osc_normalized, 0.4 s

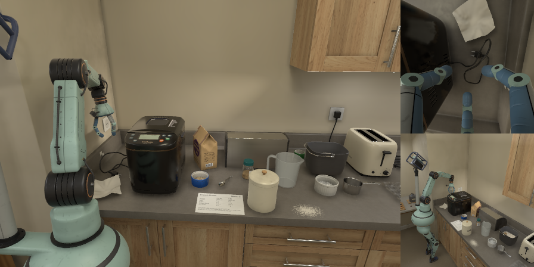R 459 74 252, -11 -17 -98, 54 81 -21, 56, tips 0 -36 147, 31 18 147, -31 18 147. Base. Camera -655 -469 699, 93 7 -37, 7 -100 -1

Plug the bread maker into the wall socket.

[0.008, 0.038, -0.262, 0.000, -0.004, 0.442, 0.21, 0.000, 0.000, 0.000, 0.000, 0.000, 0.000, 0.000, 0.000, 0.000, 0.000, 0.000, 0.000]
